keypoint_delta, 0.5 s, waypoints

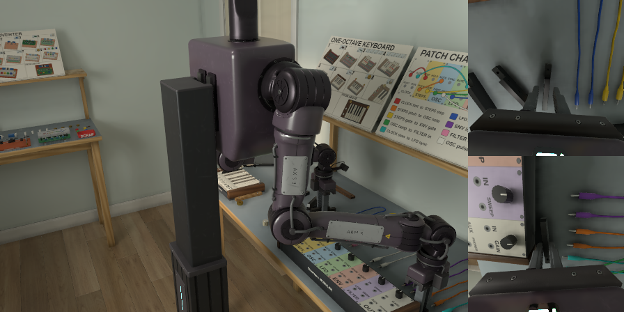R 448 775 878, -8 100 -6, 83 10 55, 12. L 299 776 1418, 0 100 0, 26 0 -96, 28. Base. Camera 804, -1 37 93, 100 4 0

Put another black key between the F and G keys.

R500500500509501506490499493 L501500500493500527507500473 B500500500
